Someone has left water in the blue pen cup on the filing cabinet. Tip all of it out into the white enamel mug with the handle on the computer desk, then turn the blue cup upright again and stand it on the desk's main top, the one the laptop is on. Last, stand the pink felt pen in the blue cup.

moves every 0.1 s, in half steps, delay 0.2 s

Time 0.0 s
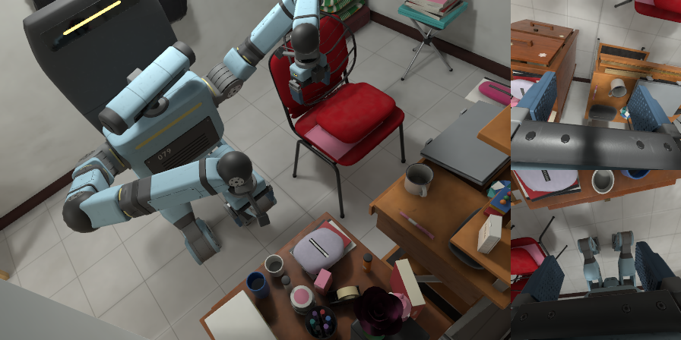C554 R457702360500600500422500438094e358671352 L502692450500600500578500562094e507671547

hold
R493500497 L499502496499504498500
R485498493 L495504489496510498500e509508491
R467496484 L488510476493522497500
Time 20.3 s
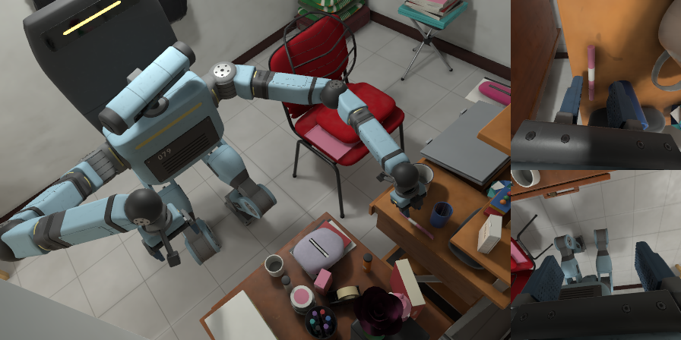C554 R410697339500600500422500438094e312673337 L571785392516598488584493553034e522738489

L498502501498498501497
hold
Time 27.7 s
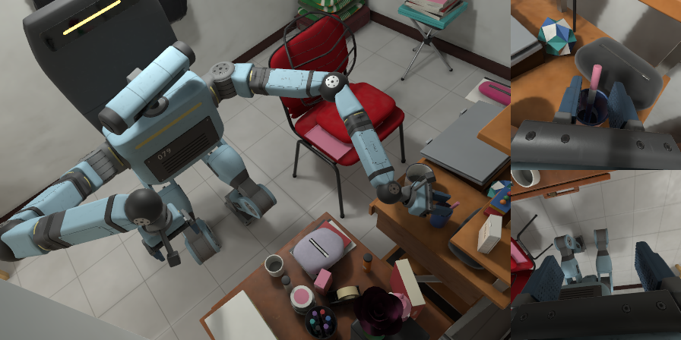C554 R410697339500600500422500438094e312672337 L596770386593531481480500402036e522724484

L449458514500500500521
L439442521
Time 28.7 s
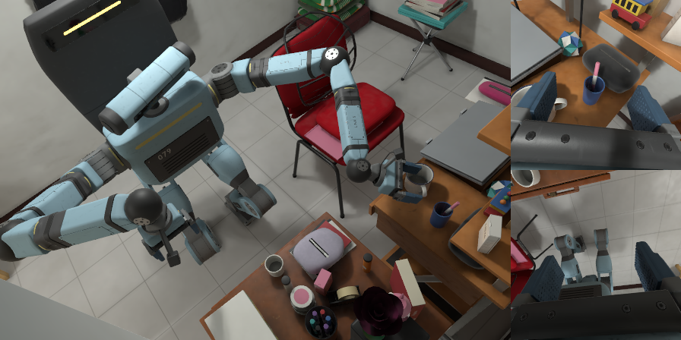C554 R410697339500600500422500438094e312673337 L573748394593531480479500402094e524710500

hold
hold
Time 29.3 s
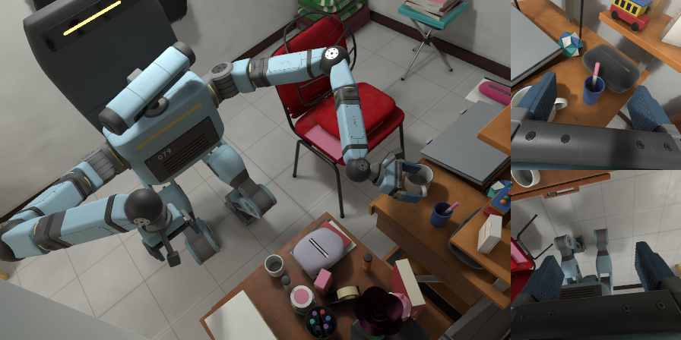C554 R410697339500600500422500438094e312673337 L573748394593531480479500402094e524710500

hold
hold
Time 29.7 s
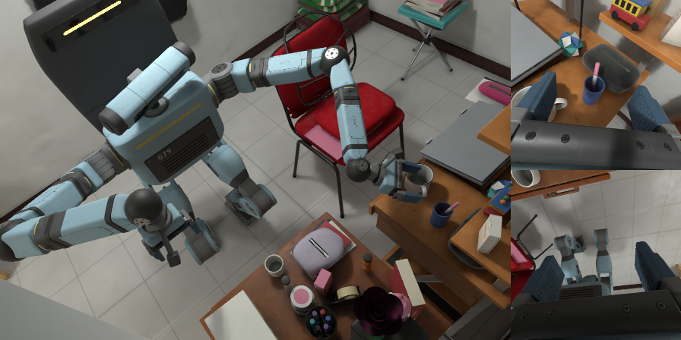C554 R410697339500600500422500438094e312673337 L573748394593531480479500402094e524710500

hold
hold
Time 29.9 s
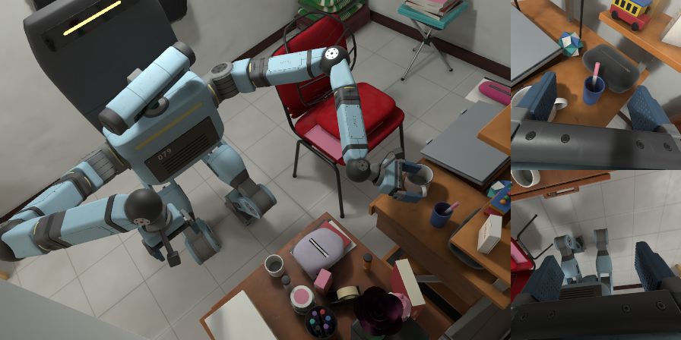C554 R410697339500600500422500438094e312673337 L573748394593531480479500402094e524710500

hold
hold
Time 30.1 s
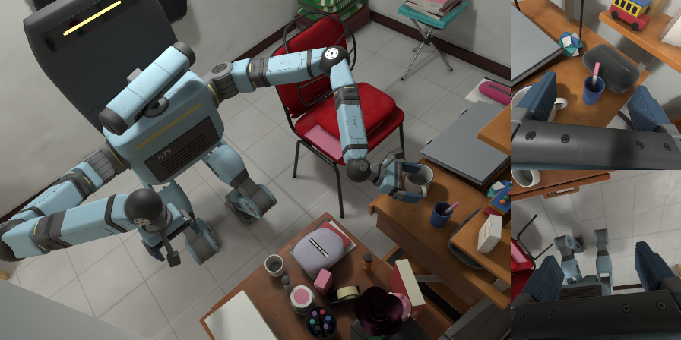C554 R410697339500600500422500438094e312673337 L573748394593531480479500402094e524710500

done
